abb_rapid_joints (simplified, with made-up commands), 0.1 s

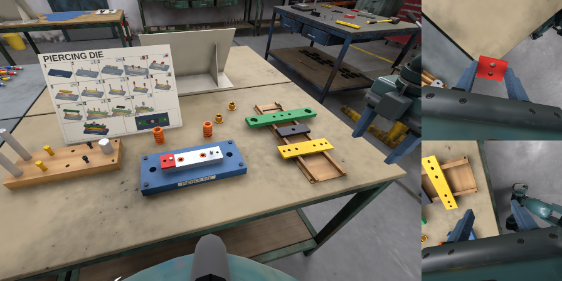R joints 126 70 -113 113 -75 96 -64, 388 -331 213, -1 0 -100, -96 -27 1, 68. L joints 88 115 -76 109 -85 100 134, 230 564 180, 0 0 -100, -66 -75 0, 50. Torso joints 368. Base. Head 0 43. Camera 112 0 481, 73 0 -68, 0 -100 0
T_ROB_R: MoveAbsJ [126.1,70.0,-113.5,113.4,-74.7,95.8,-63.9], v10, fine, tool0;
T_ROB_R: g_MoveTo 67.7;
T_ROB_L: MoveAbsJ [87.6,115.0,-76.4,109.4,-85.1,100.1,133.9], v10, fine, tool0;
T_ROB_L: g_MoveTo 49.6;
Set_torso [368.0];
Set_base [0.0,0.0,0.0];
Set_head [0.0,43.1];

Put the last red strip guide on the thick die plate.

T_ROB_R: MoveAbsJ [126.0,70.0,-113.5,113.4,-74.7,95.7,-63.9], v10, fine, tool0;
T_ROB_L: MoveAbsJ [87.5,114.4,-76.3,110.5,-84.9,100.1,132.7], v50, fine, tool0;
T_ROB_L: g_MoveTo 39.6;
Set_base [0.1,-0.1,0.0];
